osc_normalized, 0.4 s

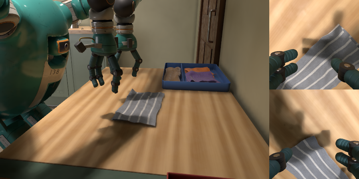R 410 -236 118, 1 0 -100, -78 62 0, 64, tips 0 -41 146, 12 40 147, -12 40 147. L 429 -49 101, 0 1 -100, 78 63 1, 50, tips 0 34 146, 12 -32 147, -12 -33 147. Base. Camera 605 -845 318, -17 93 -32, 98 18 -1

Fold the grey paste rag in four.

[0.042, -0.090, 0.118, 0.002, 0.004, -0.360, -0.21, 0.000, -0.028, 0.000, 0.000, 0.027, 0.000, 0.000, 0.027, 0.000, 0.064, -0.080, 0.071, -0.010, 0.000, 0.336, 0.22, 0.000, -0.008, 0.000, 0.000, 0.000, 0.000, 0.000, 0.000, 0.000, 0.000, 0.000, 0.000]
